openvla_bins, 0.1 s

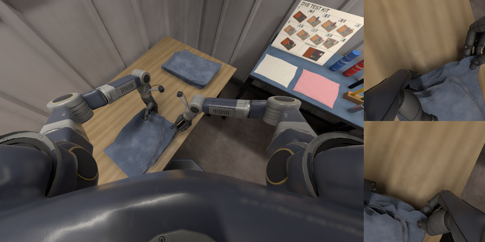R -46 34 712, -71 62 34, 37 -8 92, 6, tips 15 33 126, 22 53 126, 4 54 127, -13 48 122, -28 49 110. L -186 -19 722, -18 97 16, -28 10 -95, 86, tips 15 1 124, 21 -99 126, 4 -100 126, -12 -98 121, -28 -101 104. Base. Head 0 66. Camera 1537, 0 -41 -91

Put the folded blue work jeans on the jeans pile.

128 128 128 128 128 128 0 128 128 128 128 128 128 128 128 128 128 128 128 128 128 128 128 127 129 127 128 128 203 128 127 128 128 130 128 128 130 128 128 129 128 128 126 127 128 128 128 128 128
